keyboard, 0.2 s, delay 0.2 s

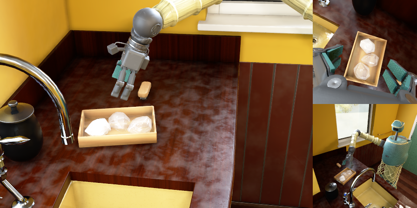R -140 680 1242, -43 90 -3, -6 1 100, 112. Camera 857, -2 51 86, 100 3 0

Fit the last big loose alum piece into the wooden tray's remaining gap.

esc
